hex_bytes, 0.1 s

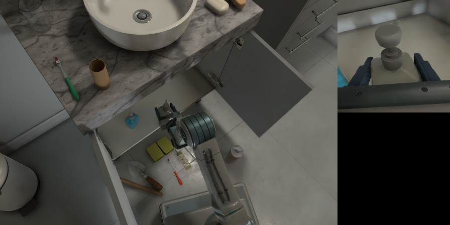R 34 1142 571, -33 33 88, 94 0 35, 71. Camera 1496, 5 90 43, 100 -5 0

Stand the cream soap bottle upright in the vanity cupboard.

83F79E8EF85A8057E274A
